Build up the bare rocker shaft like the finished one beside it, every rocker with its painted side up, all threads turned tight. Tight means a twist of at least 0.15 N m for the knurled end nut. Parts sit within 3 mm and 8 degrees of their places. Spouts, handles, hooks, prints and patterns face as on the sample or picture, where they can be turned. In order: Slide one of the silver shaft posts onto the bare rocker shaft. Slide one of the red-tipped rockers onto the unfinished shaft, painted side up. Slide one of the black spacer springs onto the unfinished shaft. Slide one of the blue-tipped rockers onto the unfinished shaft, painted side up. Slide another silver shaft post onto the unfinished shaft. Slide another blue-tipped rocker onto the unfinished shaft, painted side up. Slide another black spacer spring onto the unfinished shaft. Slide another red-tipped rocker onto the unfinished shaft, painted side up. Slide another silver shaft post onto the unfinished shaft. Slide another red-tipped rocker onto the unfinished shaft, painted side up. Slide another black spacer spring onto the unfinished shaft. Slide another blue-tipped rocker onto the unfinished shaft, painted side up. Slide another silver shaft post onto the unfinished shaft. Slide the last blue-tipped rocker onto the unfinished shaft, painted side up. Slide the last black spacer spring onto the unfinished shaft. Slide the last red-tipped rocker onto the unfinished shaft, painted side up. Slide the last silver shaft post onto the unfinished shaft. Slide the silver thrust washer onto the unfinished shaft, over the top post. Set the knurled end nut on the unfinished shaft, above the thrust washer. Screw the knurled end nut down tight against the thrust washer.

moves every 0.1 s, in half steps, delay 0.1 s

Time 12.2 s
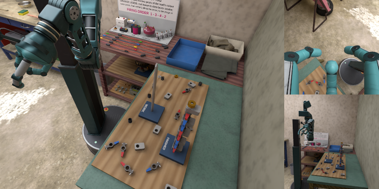C547 R416584343445580477500528596049t500465647i537521652m519489599e446603400

B500500585
B500500586
B500500586
B500500586
B500500585
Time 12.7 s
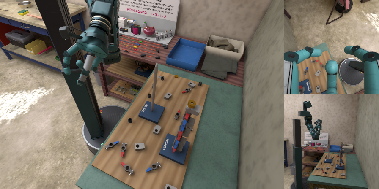C547 R456584348455580460469528591049t500465647i537521652m519489599e466603411

B500500583
B500500582
B500500579
B500500577
B500500573
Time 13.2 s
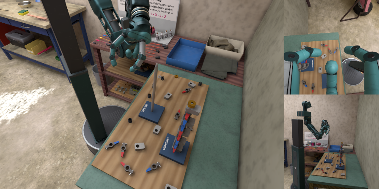C547 R491584364470580449443528577049t500465647i537521652m519489599e481603428

B500500570
B500500565
B500500561
R499500498 B500500555
B500500551
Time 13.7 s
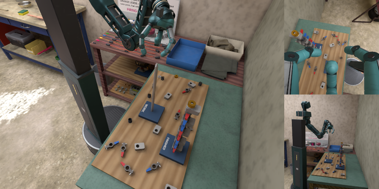C547 R515584385484580443425528560049t500465647i537521652m519489599e489603444

B500500546
B500500541
B500500534
R497500499 B500500527
B500500521
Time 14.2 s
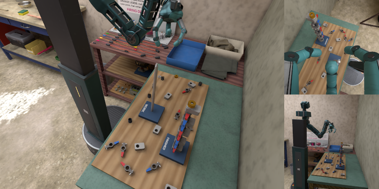C547 R528584401493580441416528547049t500465647i537521652m519489599e492603455

R499500498500502500500 B500500516
R499500498 B500500510
B499500504
B494500500
B485500499
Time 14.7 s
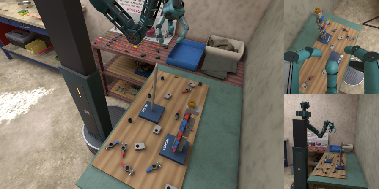C547 R531584406496580440414528543049t500465647i537521652m519489599e493603459

B474500499
B465500500
B457500500
B450500500
B443500500
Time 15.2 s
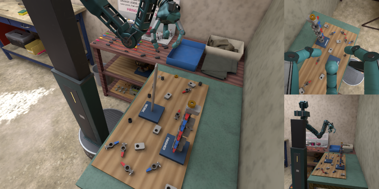C547 R523584394496580440414528543049t500465647i537521652m519489599e485603446

B438500500
B434500500
B432500501
B431500501
B431500500
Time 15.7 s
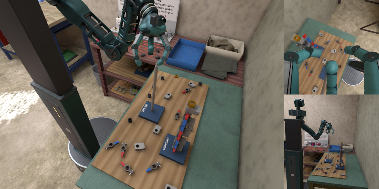C547 R506584364496580440414528543049t500465647i537521652m519489599e468603417

B433500500
B436500500
B441500501
B447500500
B453500500
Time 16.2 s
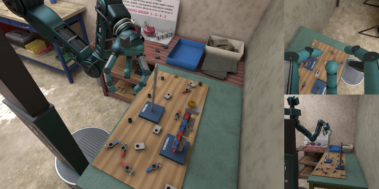C547 R488584334496580441414528543049t500465647i537521652m519489599e450603387

B461500500
B470500501
B479500500
B489500500
B497500505
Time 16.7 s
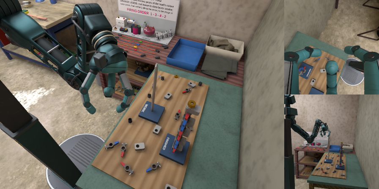C547 R478584316496580441414528543049t500465647i537521652m519489599e440603370

B501500519
B501500534
R502498504 B500500540
R498498501 B500500532
B500500515
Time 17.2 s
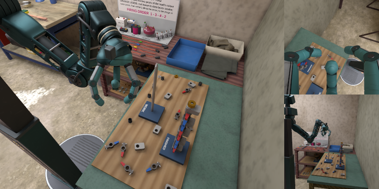C547 R483584326501580440411528536049t500465647i537521652m519489599e441603375

R498500496
hold
hold
R500500500
R498500501
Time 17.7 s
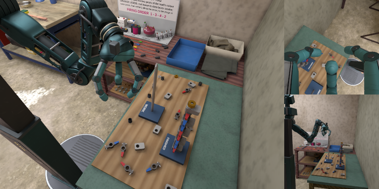C547 R484584329503580440410528533049t500465647i537521652m519489599e441603377

hold
hold
hold
hold
R500506500
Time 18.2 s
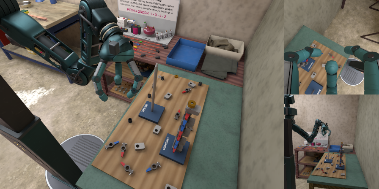C547 R484584329503580440410528534049t500465647i537521652m519489599e441603377

R500514500e500514500
R498522501e502524499
R500530500e504532498
R500538500e502538499
R500546500e498546501
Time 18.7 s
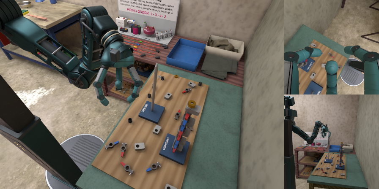C547 R484590329503580440410528534049t500465647i537521652m519489599e441608377

R500552500e495550503
R500550500e495548503
R500544500e498544501
R500540500e500542500
R500542500e500542500
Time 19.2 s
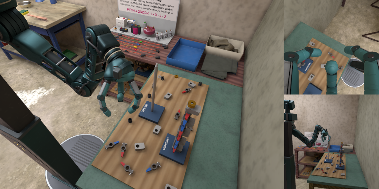C547 R484603329503580440410528534049t500465647i537521652m519489599e440621377

R500542500e500542500
R498540501e500540500
R498538501e502538499
R500540500e500540500
R500540500e500540500
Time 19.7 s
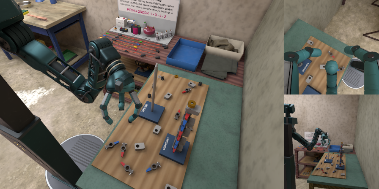C547 R484615329503580440410528534049t500465647i537521652m519489599e440632377

R500538500e500540500
R500540500e500540500
R500540500e500540500
R500538500e500540500
R498540501e500540500
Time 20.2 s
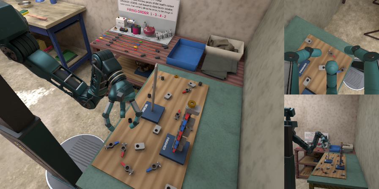C547 R484626329503580440410528534049t500465647i537521652m519489599e440643377

R498542501e500542500
R500542500e500542500
R500540500e502540499
R500540500e502540499
R500540500e502540499
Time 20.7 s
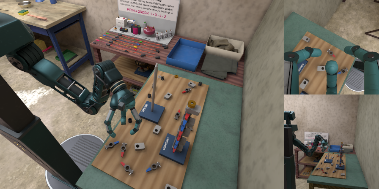C547 R484637329503580440410528534049t500465647i537521652m519489599e440654377

R500540500e500542500
R500540500e500542500
R500540500e500542500
R500536500e504538498
R500528500e506532499
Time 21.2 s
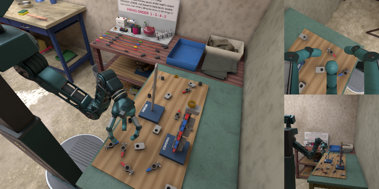C547 R484648329503580440410528534049t500465647i537521652m519489599e440665377

R500518500e504520500
R500508500e502510499
hold
R498502501
hold
hold
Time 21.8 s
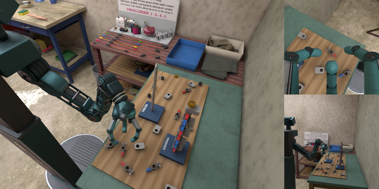C547 R484651329503580440410528534049t500465647i537521652m519489599e441670377

R509510495500496500500
R520520490499490503500
R535534480498482505500
R548548471496474506500
R557558462496470506500
